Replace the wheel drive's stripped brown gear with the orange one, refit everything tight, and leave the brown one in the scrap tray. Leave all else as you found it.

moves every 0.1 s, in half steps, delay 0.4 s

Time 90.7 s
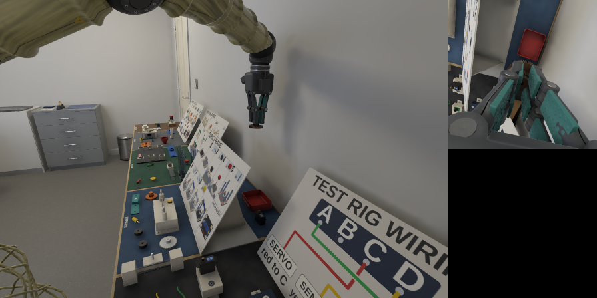C520 R534539438499600499595501530010e469465336

R498614499e512548503
R497614501e511550509
R497616501e511556511
R500612500e510558513
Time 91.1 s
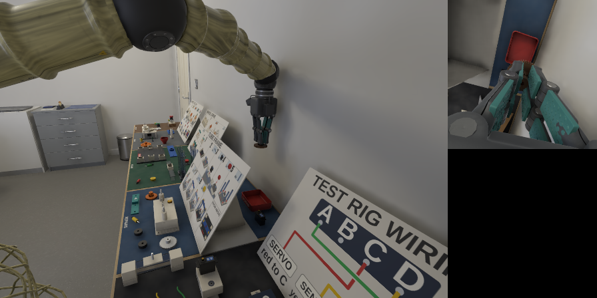C520 R538561443500600500595501531010e472477346

R500608500e506556511
R497588501e505548513
R497564501
R500530500501502498504
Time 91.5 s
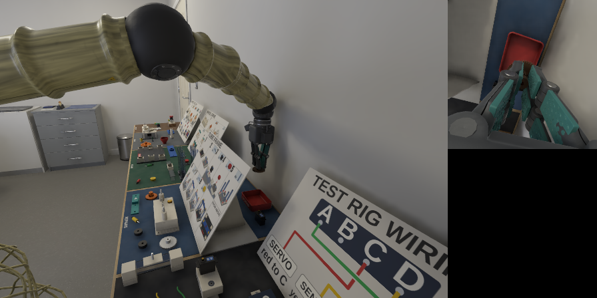C520 R538587443500600500595501531010e474488349

R498510499
R498498499500500500500
hold
hold
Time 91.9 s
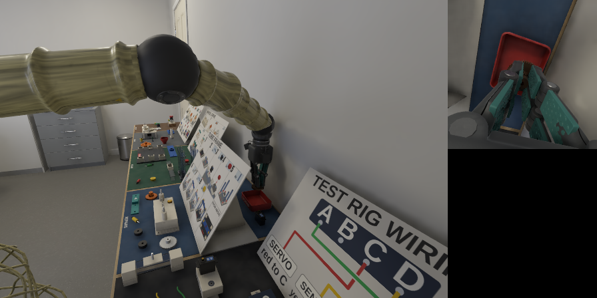C520 R538604443500600500595500531010e476499352

hold
R498522495
R497546492
R496560494
R498554499
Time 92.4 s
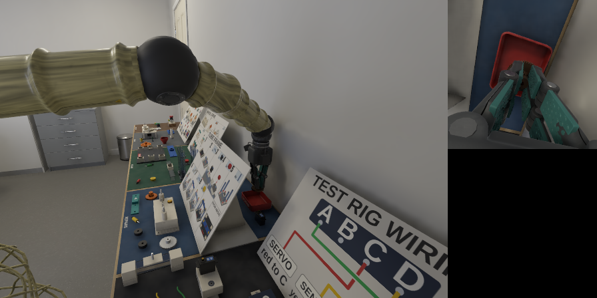C520 R538604443500600500595500531010e476499352

R497540501
R497522501501500498519e502518501
hold
hold
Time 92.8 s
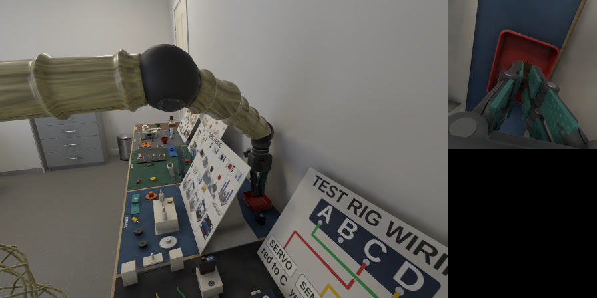C520 R538612442500600500595500531010e476503353

R500498500
hold
hold
hold
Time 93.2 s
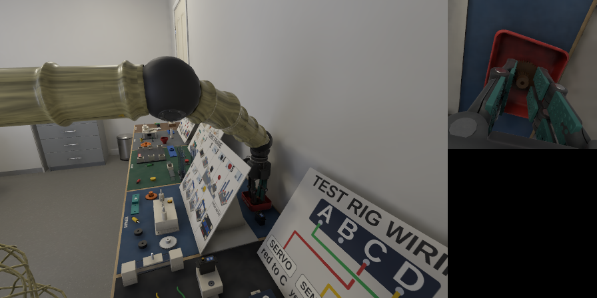C520 R538619442500600500595500531030e476507354

hold
hold
R500498500
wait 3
R500470500
R498438499
R496410500
R489400500e497444475
